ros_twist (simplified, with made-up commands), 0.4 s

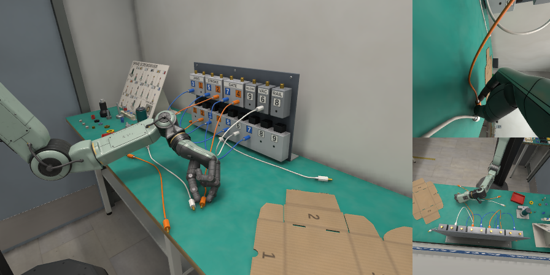R 645 -144 766, -23 -73 -64, 92 -38 9, 4, tips 18 40 149, 21 73 150, 7 53 90, -14 49 80. Base. Camera 547 -690 1194, 19 89 -41, 97 -23 -5

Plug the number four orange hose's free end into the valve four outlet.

twist: {linear: {x: 0.000, y: 0.000, z: 0.000}, angular: {x: 0.00, y: 0.00, z: 0.00}}
gripper: {position: 0.000}
thumb: {thumb_x: 0.000, thumb_y: 0.013, thumb_z: -0.001}
index: {index_x: 0.000, index_y: -0.012, index_z: 0.000}
middle: {middle_x: 0.000, middle_y: 0.000, middle_z: 0.000}
ring: {ring_x: 0.000, ring_y: 0.000, ring_z: 0.000}
cmd_vel: {linear: {x: 0.000, y: 0.000}, angular: {z: 0.000}}
